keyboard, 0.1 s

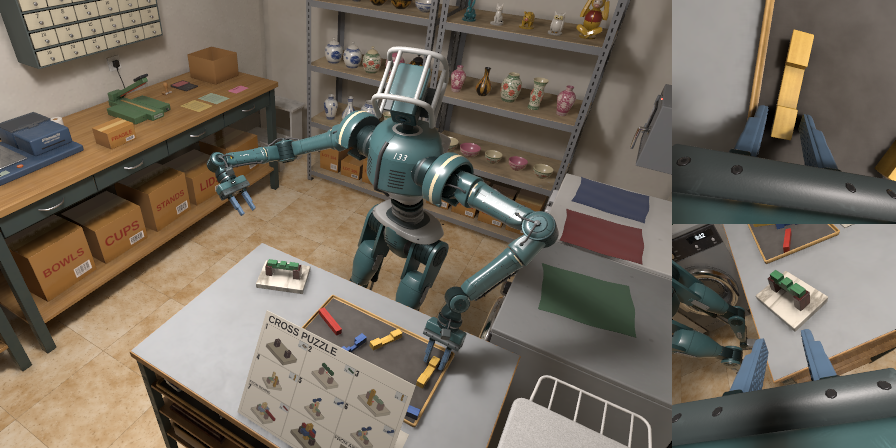R -296 987 1428, 57 61 -55, -70 -1 -72, 40. L 329 1155 896, -23 92 -33, -82 0 58, 38. Base. Camera 1177, 2 59 81, 100 -3 0

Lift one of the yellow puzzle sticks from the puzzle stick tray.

L> f1 x38
